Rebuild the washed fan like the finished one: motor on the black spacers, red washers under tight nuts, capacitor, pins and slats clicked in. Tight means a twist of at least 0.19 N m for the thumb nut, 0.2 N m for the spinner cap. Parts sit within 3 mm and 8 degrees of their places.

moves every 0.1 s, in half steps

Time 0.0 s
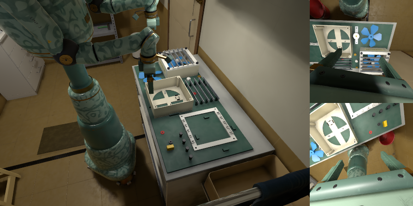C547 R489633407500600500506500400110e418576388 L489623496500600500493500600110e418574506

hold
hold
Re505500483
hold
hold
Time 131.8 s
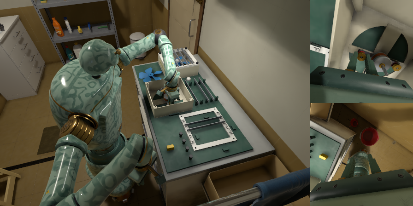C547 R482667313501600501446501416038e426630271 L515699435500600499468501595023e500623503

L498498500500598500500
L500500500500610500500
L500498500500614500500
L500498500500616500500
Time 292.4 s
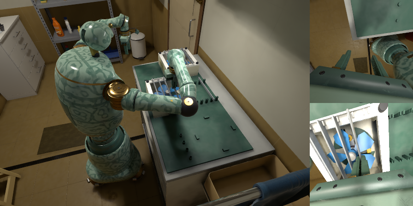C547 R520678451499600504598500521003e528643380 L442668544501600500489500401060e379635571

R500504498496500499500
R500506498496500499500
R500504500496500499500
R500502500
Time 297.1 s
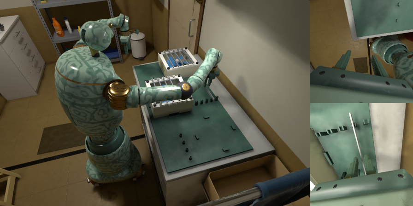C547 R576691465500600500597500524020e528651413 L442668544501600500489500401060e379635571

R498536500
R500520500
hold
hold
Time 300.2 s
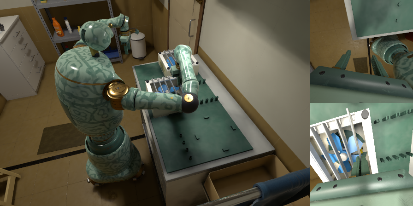C547 R529675454499600504598500521003e529640383 L442668544501600500489500401060e379635571

R498516498
R498514498
R500510498
R499506496
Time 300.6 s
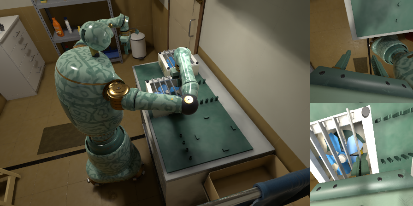C547 R529678454499600504598500521003e528642382 L442668544501600500489500401060e379635571

R501504494
R501502494498500498500
R499504496496500499500
R500504498496500499500
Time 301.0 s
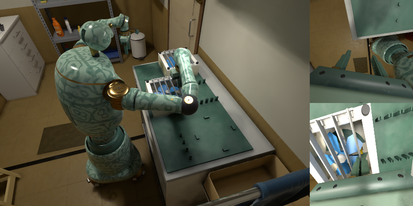C547 R529679453500600503598500521003e528642382 L442668544501600500489500401060e379635571

R500506498496500499500
hold
hold
hold
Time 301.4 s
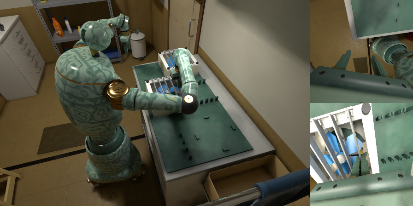C547 R529680453500600501598500521003e529642383 L442668544501600500489500401060e379635571

R500508498
R500514498
R500512498
hold
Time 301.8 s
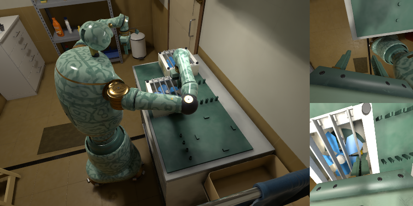C547 R529680453500600501598500521003e529643383 L442668544501600500489500401060e379635571

hold
R499504496
R499498496
hold
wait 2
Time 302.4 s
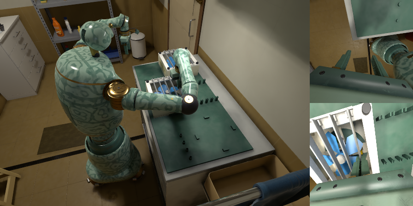C547 R529680453500600501598500521003e529643383 L442668544501600500489500401060e379635571

hold
R500498498
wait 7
R500498498500500500517
hold
hold
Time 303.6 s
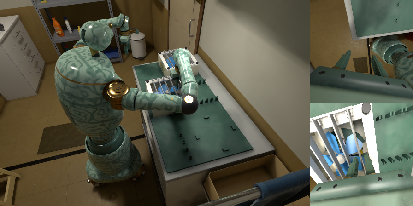C547 R529680453500600501598500521020e529643383 L442668544501600500489500401060e379635571

hold
R498496500
R500482498
R501468494500500500507
R506460479
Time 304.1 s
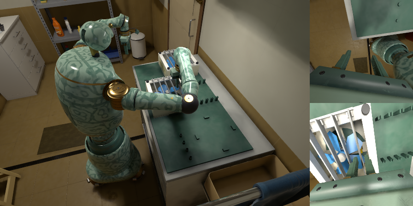C547 R530677453500600501598500521020e529640383 L442668544501600500489500401060e379635571

R517456456500498500518
R530458426
R539462400498498500531
R545468385498496500500
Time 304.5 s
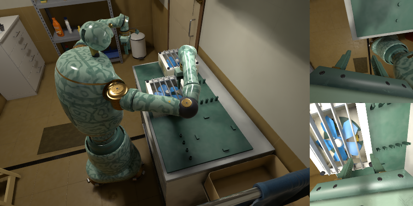C547 R535668438500600501598500522051e525636370 L442668544501600500489500401060e379635571

R548474380500496500509
R548478380
R546480380498498500500
R545482387498496500500
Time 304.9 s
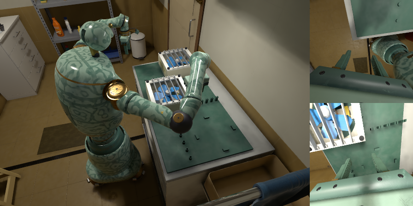C547 R545663414499600502597500524060e516636353 L442668544501600500489500401060e379635571

R541486399
R530490426
R518494452498498498500
R508496478
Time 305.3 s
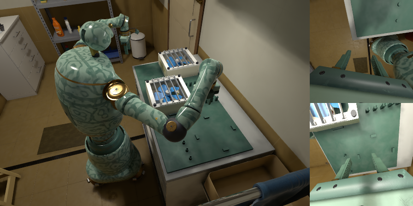C547 R551661398499600502597500525060e511637345 L442668543501600500489500401060e379635571

hold
hold
hold
hold
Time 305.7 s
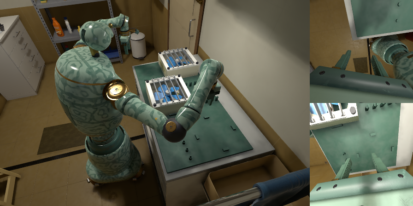C547 R551661396500600501597500526060e510637345 L442668544501600500489500401060e379635571

hold
hold
hold
hold
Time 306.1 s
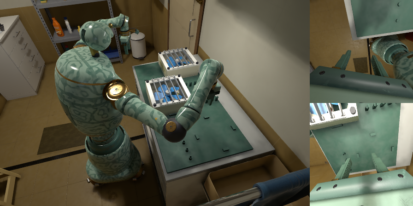C547 R551661397500600501597500526060e510637345 L442668544501600500489500401060e379635571

hold
hold
hold
hold
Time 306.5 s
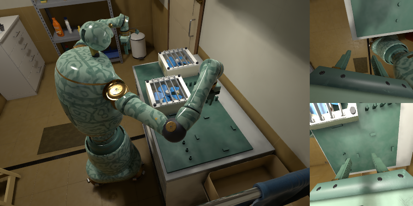C547 R551661397500600501597500526060e510637345 L442668544501600500489500401060e379635571

done
